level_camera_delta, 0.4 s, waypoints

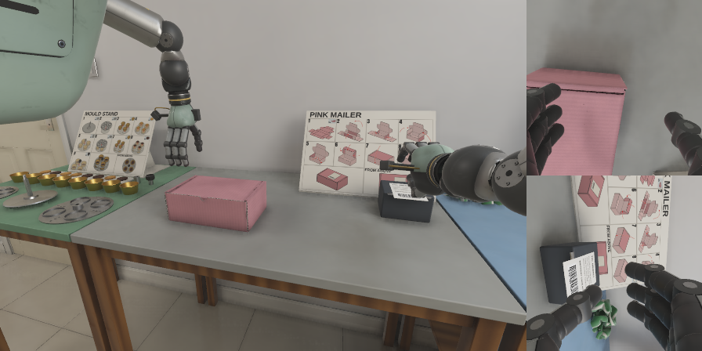R 327 171 557, 18 25 95, 4 -97 25, 24, tips 0 -22 145, 23 20 147, 0 20 147, -23 20 147. L -228 177 778, 3 99 11, 26 -11 96, 105, tips 0 62 145, 23 -61 146, 0 -61 146, -23 -61 147. Base. Camera 1121, -1 31 95, 100 2 0

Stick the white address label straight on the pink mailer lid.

R502503504500500500501i500500500m500500500r500500500 L502503504500500500501t500500500i500499500m500500500r500500500 B490511477
